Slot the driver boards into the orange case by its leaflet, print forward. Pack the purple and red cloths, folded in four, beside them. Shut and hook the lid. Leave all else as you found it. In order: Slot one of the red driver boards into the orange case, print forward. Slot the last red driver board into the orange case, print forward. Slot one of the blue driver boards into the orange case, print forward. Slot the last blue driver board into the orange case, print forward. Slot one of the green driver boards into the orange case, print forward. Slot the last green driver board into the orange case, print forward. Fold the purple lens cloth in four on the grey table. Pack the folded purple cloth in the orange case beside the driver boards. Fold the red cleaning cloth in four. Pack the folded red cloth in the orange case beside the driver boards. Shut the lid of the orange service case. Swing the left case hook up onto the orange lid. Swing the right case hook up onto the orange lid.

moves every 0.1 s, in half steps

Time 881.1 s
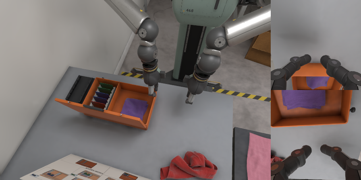C556 R510683367511599489529508596015t500483645i523603629m500515647r477602629e461589434 L547683355484599497472493404016t500517645i523397629m500484647r477398629e625584377

B492533500
B496520500
hold
hold
hold
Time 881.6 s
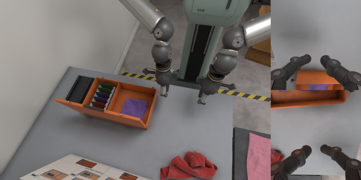C556 R520683366511599489528507596015t500483645i523603629m500515646r477602629e471589434 L557683354484599497472493404016t500517645i523397629m500484647r477398629e635584376

hold
hold
hold
hold
hold
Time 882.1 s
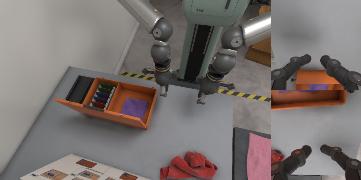C556 R520683367511599489528508596015t500483645i523603629m500515647r477602629e471589434 L557683354484599497472493404016t500517645i523397629m500484647r477398629e635584377

hold
hold
R504498501500498502500t500498500m500502500 L506498501t500502500m500499500
R505498497498494501500t500494500m500505500 L510498500501500502500t500505500m500495500
R508498492497490503500t500491500m500509500 L517498498503498505500t500507500m500493500
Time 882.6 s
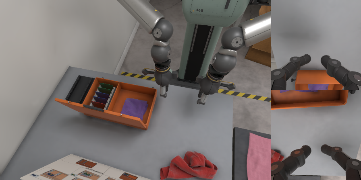C556 R520683366511599488527508596018t500482645i523603629m500517646r477602629e471589433 L557683354484599497472493404018t500519645i523397629m500483647r477398629e636584376

R509500488497484505500t500489500m500511500 L523496497503498507500
R512500482496478509500t500491500 L530496497504498509500
R515502479494474509500 L536496496506496512500
R516502475491470510500 L540496495506496512500
R517504471491466512500 L543496493506496512500
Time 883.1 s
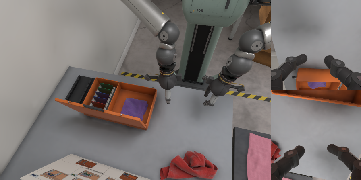C556 R522684361506599486504514599039t500471645i523603629m500528647r477602629e477587429 L565683353475597501476495403029t500524645i523397629m500477647r477398629e650587375

R516504467491466512500 L540498495507496512500
R516506467491468510500 L538498495507496514500
R514506466491466510500 L536498494507496514500
R514506464491466512500 L532498495507496514500
R513506464491468512500 L528498496507494512500
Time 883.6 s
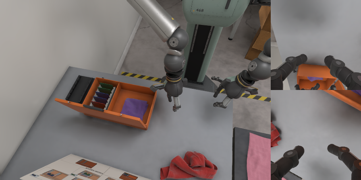C556 R526686351502598479471520594040t500470645i523603629m500528647r477602629e485587422 L575682351463593506480498402030t500524645i523397629m500477647r477398629e667592377

R513508464491466512500 L526498494506494512500e541516508
R511510461493466513500 L524498495503496513500e541516510
R511510460492466515500 L523500497503494515500e542518512
R512510458494468515500 L521500497503494515500e542524512
R510512457494468517500e535522471 L522498495501494515500
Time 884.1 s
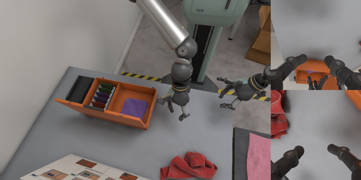C556 R530689339497596473441520578040t500470645i523603629m500528647r477602629e495587416 L581682349451587507485499401030t500524645i523397629m500477647r477398629e680597380

R508512455494468517500e533526473 L519500496501494513500
R507514454494468515500e533530473 L517500498501494513500
R507516452494468515500e533534473 L517502498503494515500
R505518450494468517500e537534474 L517502498503492515500
R505518450494468517500e541532475 L515502497501494513500
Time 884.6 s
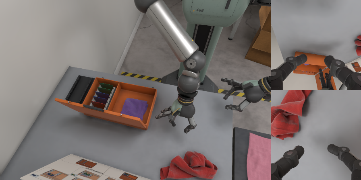C556 R532693325492594467418512556040t500470645i523603629m500528647r477602629e504595409 L586683348440580505491500400030t500524645i523397629m500477647r477398629e691603385

R505520450494466517500e536540476 L513500499501494513500
R504518449494470515500e534542479 L510500500501494513500
R502518455495474513500e533540481 L508502502501494513500
R502514464495478511500e524540485 L504500501500496510500
R500512471496482509500e517538488 L502500500500498508500
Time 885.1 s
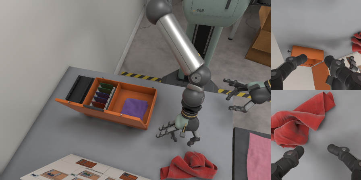C556 R534699312489592461405502531040t500470645i523603629m500528647r477602629e513605404 L589684347431573502497500400030t500524645i523397629m500477647r477398629e698609389

R498506481497488505500e510530492 L501500502501498504500
R498504491497494503500e508522494 L500500502501498502500
hold
R500498500
R500498502 L499498504
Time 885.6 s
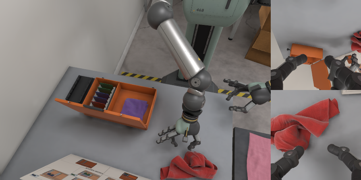C556 R534700309489591459403500525040t500470645i523603629m500528647r477602629e514608403 L589684347429571502498500400030t500524645i523397629m500477647r477398629e699610389

hold
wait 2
R497496503 L497498503
R497496505
L497498503
hold
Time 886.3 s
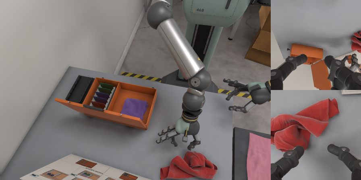C556 R534700309489591459403500525040t500470645i523603629m500528647r477602629e513608403 L589684347429571502498500400030t500524645i523397629m500477647r477398629e699610389

hold
L499498504
R498500501t500504500m500497500
R496504499498498500500t500503499i500499501m500496499
R497510497t500510497i500496504m500485496r500496503
R493516496496498501500t500502500i500500501m500498500r500501500
R494520492493498503500t500505499i500499501m500494499r500500501
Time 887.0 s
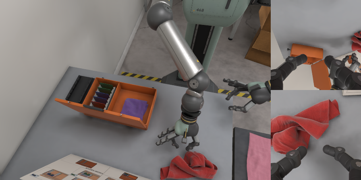C556 R533702307489590457403500524025t500476644i523601631m500519645r477600631e513610403 L589684347429571502498500400030t500524645i523397629m500477647r477398629e699610389

R492522492493498503500t500498501i500501499m500505502r500502498
R494522492494498501500
R494522492494498501500i500502498r500501499
R494524492494498501500r500502498e499536496
R496524493493498503500i500503497e499536498
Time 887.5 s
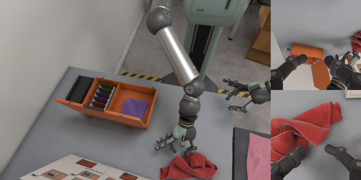C556 R532709304489587452402500522031t500475644i523600631m500523646r477600632e512615402 L589684347429571502498500400030t500524645i523397629m500477647r477398629e699610389

R495526495493498503500r500504497e496536499
R495520495494496501500e499528498
R494520499r500503497e500526498
R499512498e500526498
R498508500498500501500
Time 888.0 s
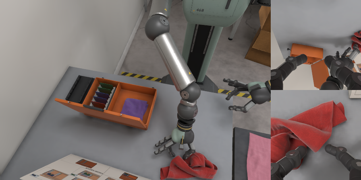C556 R531714302489585449402500520031t500475645i523601631m500524646r477602629e511622402 L589684347429571502498500400030t500524645i523397629m500477647r477398629e699610389

hold
hold
hold
hold
R501496504t500503500i500502498m500497500
Rt500502500m500496499r500499501
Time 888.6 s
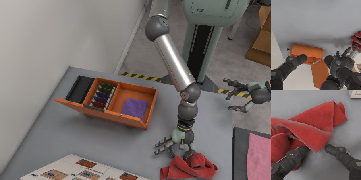C556 R531715302489585448402499520029t500476645i523600631m500522646r477603629e511623402 L589684347429571502498500400030t500524645i523397629m500477647r477398629e699610389

R501498502t500500501m500499500r500500501
R501498502t500503500m500497500
R501498502t500504500m500496500
R501496502t500506500m500496500
Rm500496500r500501499
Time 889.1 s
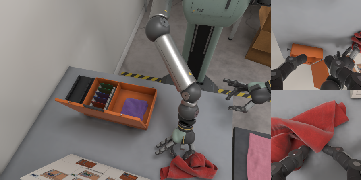C556 R532715302489585448402499520020t500480645i523600632m500518646r477601630e511623402 L589684347429571502498500400030t500524645i523397629m500477647r477398629e699610389

R501496502t500505500m500496500
Rt500505500m500496500
Rt500505500m500496500
R500498502t500505500m500496500
Rt500505500m500496500
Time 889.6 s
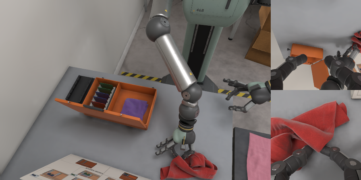C556 R532715302489585448402499520008t500486645i523600632m500512646r477601630e512623402 L589684347429571502498500400030t500524645i523397629m500477647r477398629e699610389

Rt500505500m500496500
Rt500505500m500496500
Rt500505500m500496500
Rt500505500m500496500
Rt500505500m500495500
Rt500506500m500494500
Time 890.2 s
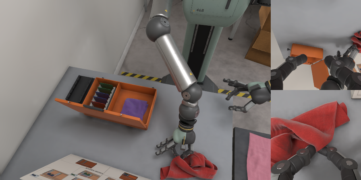C556 R532715302489585448402499520000t500492646i523600632m500509648r477601630e512623402 L589684347429571502498500400030t500524645i523397629m500477647r477398629e699610389

R499496504t500507499m500493499
R499488504t500506497m500493497r500501499
R501480504500502498500t500511495i500500499m500485493r500499501
R503474507502504499500t500515493i500497503m500479490r500495504
R502470509502504499500t500515493i500494505m500479490r500493506
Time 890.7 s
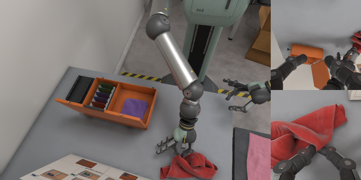C556 R533711302489585449402500522000t500493646i523597634m500507648r477598633e512621402 L589684347429571502498500400030t500524645i523397629m500477647r477398629e699610389

R503466507502504499500i500494504r500493506
R501466506504504499500i500494504r500494505
R503470505i500495503r500495504
R501478506502504500500i500493504r500496503
R501488506i500493504
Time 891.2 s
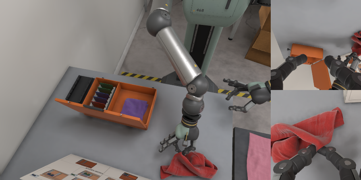C556 R533704303487587452403500525000t500493646i523587640m500507648r477590640e512616402 L589684347429571502498500400030t500524645i523397629m500477647r477398629e699610389

R499494504i500493504
Ri500494503
hold
Ri500496502
R501494504i500497501
R503488505500502500500i500497501 L500498502500500502500
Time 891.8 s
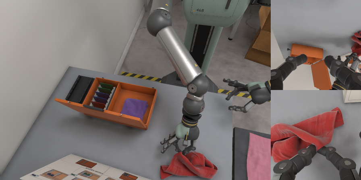C556 R533703303487587452403500525000t500493646i523579645m500507648r477589640e513616402 L589684347429571502498500400030t500524645i523397629m500477647r477398629e699610389

R505476505500506498500
R507468506500508498500
R510458509502512499500 L501498502500500502500
R514450509504514499500 L501500502
R518438510504518499500 L501500502499498504500
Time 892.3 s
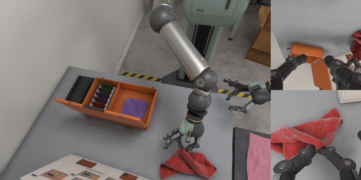C556 R536694304484588455406500534000t500493646i523577645m500507648r477589640e517611402 L589684347428570502498500400030t500524645i523397629m500477647r477398629e700611390

R517436514504520499500 L501500502499498504500
R517432516505522497500 L501500502499500504500
R514434518505524497500 L501500502501500504500
R508438518504524493500 L501502502501498504500
R505446522503522488500 L501500502499498504500
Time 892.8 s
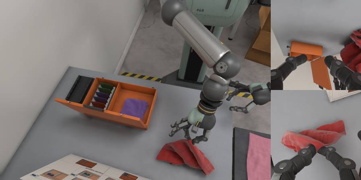C556 R540677308478590462415502552000t500493646i523577645m500507648r477589640e527604403 L590685347425567501499500400030t500524645i523397629m500477647r477398629e702612391

R501450523501522486500 L500500502499500504500
R500454525502522484500e498472510 L498502501499500504500
R503456523500522482500e493466511 L500502502501498504500
R503458523500522482500e491470510 L500502502501498506500
R502460525500522482500e489472510
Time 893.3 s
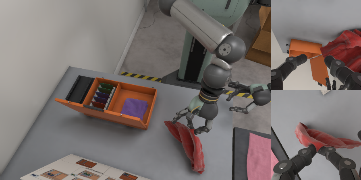C556 R541665314485593467429513569000t500493646i523577645m500507648r477589640e523595406 L590685347423563500500500400030t500524645i523397629m500477647r477398629e703614392

R502462525501522480500e485472511 L500502502499500504500
R500464525501522480500e483472512 L498502501499498504500
R502464525500522482500e484472515 L500502502499498504500
R502466527502522482500e484474515 L500502502499498504500
R502466527502522482500e477478517 L500502500501498506500
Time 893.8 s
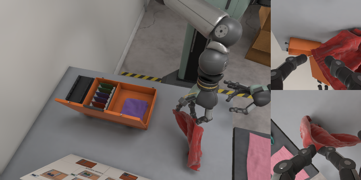C556 R543655320495595470448523583000t500494646i523577645m500507648r477589640e517586410 L590686347420560499501500400030t500524645i523397629m500477647r477398629e704616393

R502466527500522482500e474482514 L498502500
R502468527500522482500e474482516 L498504501499500504500
R502468527502522484500e484478515 L496502501499498504500
R501468529505524487500e496476516 L500502500499498504500
R501468529505526487500e501476515 L500500500499498504500
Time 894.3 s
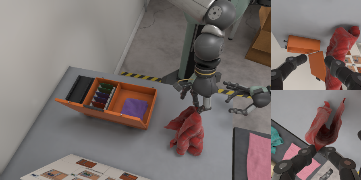C556 R544647326503596472471528592000t500494646i523577645m500507648r477589640e511579415 L589687346418557498502500400030t500524645i523397629m500477647r477398629e705618393

R501468531505526487500e498476516 L500502500501498504500
R499470531507526489500e496480518 L498502501501498504500
R497470532507526489500e492482515 L496502501499498504500
R496472534505526489500e488482516 L496500501499498504500
R496472534505526489500e487480520 L496500501499498504500
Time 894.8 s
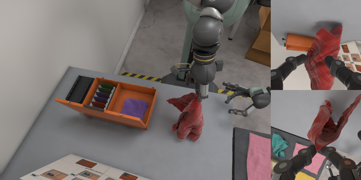C556 R544639334506597475498525597000t500494646i523577645m500507648r477589640e507573421 L589688345416554497504500400030t500524645i523397629m500477647r477398629e705619394

R496476534507524489500e488486518 L496500501499498504500
R495476532505522489500e488486518 L496502501499498504500
R496480528504520491500e490488516 L498502501499498504500
R495482523504516493500e493490513 L498498501
R497486520504512493500e492494508 L498498501500498502500
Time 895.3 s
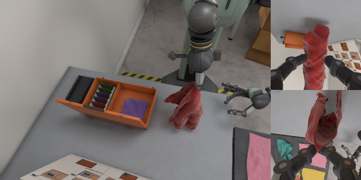C556 R543634341510597478520520596000t500494646i523577645m500507648r477589640e503568426 L588689345414551495506500400030t500524645i523397629m500477647r477398629e706621394

R498490518503510495500 L496500501
R497492512501508496500
R498496508500504498500
R499498506
hold
